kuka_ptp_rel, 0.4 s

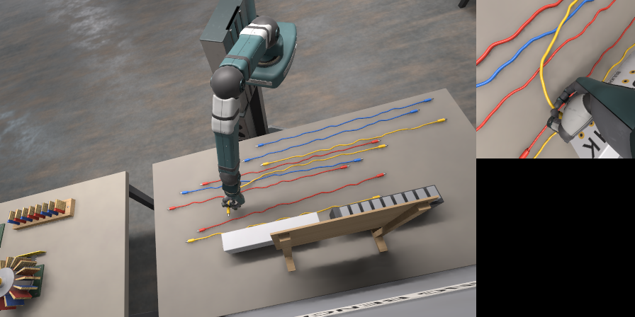R joints 90 67 90 5 -121, 28 -581 870, -51 -55 -66, 68 21 -70, 0, tips 18 40 107, 19 56 107, 7 45 62. Torso joints 817. Base. Camera 380 -789 2004, -30 35 -89, 93 33 -18

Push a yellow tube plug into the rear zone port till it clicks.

PTP_REL {A1 -1.70, A2 5.54, A3 -11.42, A4 6.15, A5 -2.00}
SET_thumb({thumb_x 1.0, thumb_y 4.1, thumb_z -3.5})
SET_index({index_x 1.0, index_y -4.1, index_z -2.5})
